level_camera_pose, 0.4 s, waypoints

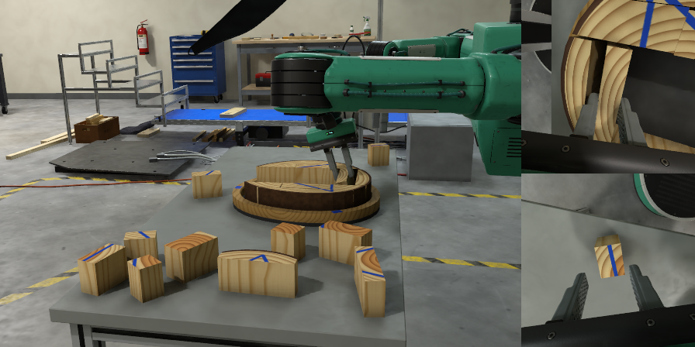R 340 333 1649, -1 100 0, 16 0 -99, 51. L 185 373 1296, 27 96 -6, -94 27 22, 24. Camera 441, -1 27 96, 100 3 0
R585583662499600500516500401051 L546593574527596494406527522024

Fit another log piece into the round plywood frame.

L546595574527596494406528522000
